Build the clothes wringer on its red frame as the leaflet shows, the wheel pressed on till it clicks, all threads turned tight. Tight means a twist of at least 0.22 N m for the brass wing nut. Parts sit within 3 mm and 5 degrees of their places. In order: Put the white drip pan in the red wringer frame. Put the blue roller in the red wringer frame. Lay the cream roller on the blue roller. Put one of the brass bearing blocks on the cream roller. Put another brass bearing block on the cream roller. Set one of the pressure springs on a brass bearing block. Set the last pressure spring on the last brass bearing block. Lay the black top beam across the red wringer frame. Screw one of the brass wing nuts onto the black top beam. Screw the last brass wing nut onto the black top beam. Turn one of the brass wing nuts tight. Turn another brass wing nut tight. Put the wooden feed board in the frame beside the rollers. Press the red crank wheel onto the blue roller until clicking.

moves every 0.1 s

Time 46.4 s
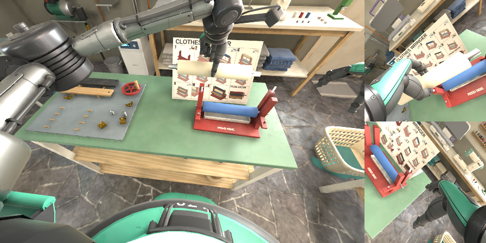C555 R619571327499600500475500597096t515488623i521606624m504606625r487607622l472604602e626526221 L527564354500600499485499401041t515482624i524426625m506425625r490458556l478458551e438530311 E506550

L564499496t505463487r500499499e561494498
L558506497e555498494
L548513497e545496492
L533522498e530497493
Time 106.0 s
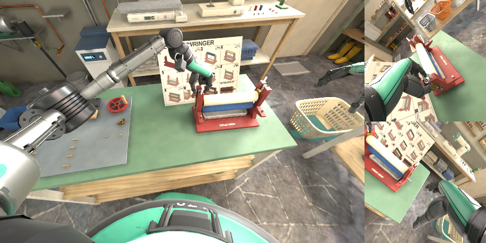C555 R619571327499600500474500597096t515488623i521606624m504606625r487607622l472604602e626526221 L515590354500600500401500489014t515474625i515432626m507457570r490459562l478460556e427557303 E506550

L500489500m500500502r500500502l500500502
L500484500m500500502r500500502
L500485500m500500502r500500502
L500490499m500500502r500500502l501500501
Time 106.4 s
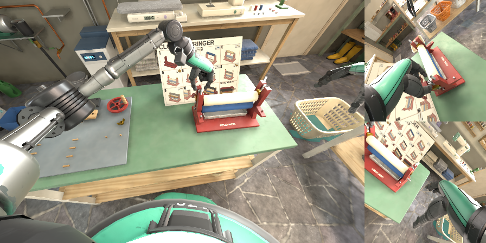C555 R619571327499600500474500597096t515488623i521606624m504606625r487607622l472604602e626526221 L515585354500600500401500488014t515474625i515432626m507457572r490459564l478460558e427555304 E506550

Lm500500502
Lm500499502r500501501
Ll500501501
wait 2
Lt499504501i500495501m499500504
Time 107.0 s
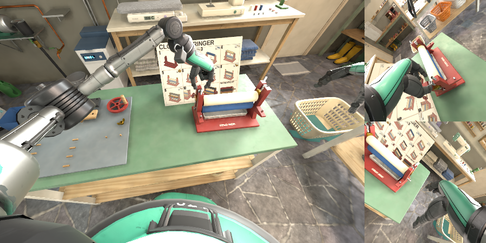C555 R619571327499600500474500597096t515488623i521606624m504606625r487607622l472604602e626526221 L515584354500600500401500489014t515474625i515432626m507456575r490460566l478461560e428555304 E506550

Lt499515502i501482502m499497520
Lt500528501i504472501m497478542
Lt500532498i505470498m497446545
Lt501524496i506479496m499446529
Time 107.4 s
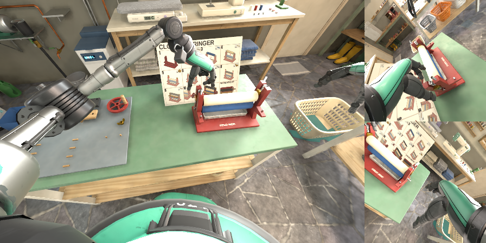C555 R619571327499600500474500597096t515488623i521606624m504606625r487607622l472604602e626526221 L515584354500600500401500489077t515504625i519401626m503422623r490460566l478461560e428555304 E506550

Lt500513497i505490497m503459508
Lm503482500
hold
hold
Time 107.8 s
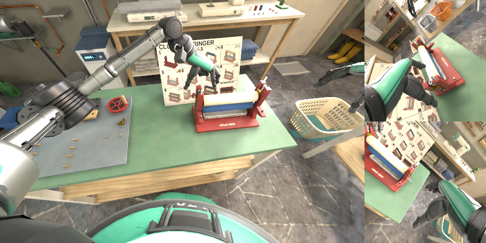C555 R619571327499600500474500597096t515488623i521606624m504606625r487607622l472604602e626526221 L515584354500600500401500489096t515512623i523398626m506394626r490460566l478461560e428555304 E506550

L491494501500499500500t500498501i501500500m500503500
L480489502500497500500t500492502i501506500m500509500
L462491504500493500500t500489502i500509500m500511500
L448498504500490500500t500487501i500508499m500511500
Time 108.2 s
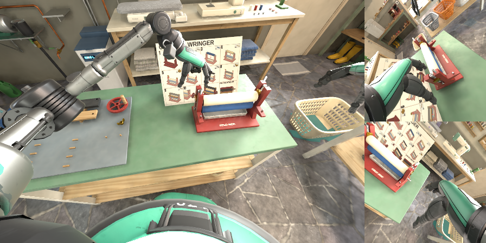C555 R619571327499600500474500597096t515488623i521606624m504606625r487607622l472604602e626526221 L505581355500600500402500482084t515504625i524406626m506404626r490460566l478461560e422554303 E506550

L438505505499488500500i500502499m500504500
L436508506499486500500t500495499i500503500m500504500e453499475
L436511506499484500500t500504499i500501500m500501500
L436512506500483500500t500501500i500506500m500506499r500500499l500500499
